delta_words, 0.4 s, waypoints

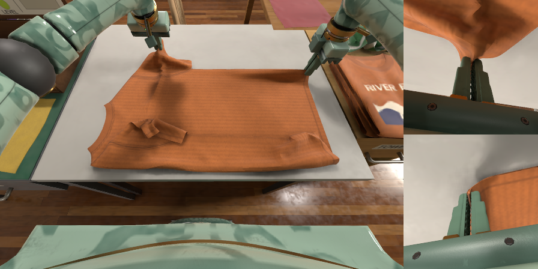R 361 393 443, -1 100 3, -2 2 -100, 4. L -152 368 536, -1 94 35, -100 -2 1, 4. Base. Head 0 63. Camera 1198, 0 89 45, 100 0 0

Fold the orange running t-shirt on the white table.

R up 15 near 15 tipaway 0 open 1 L up 30 near 30 tipnear 1 open 2 B500500500
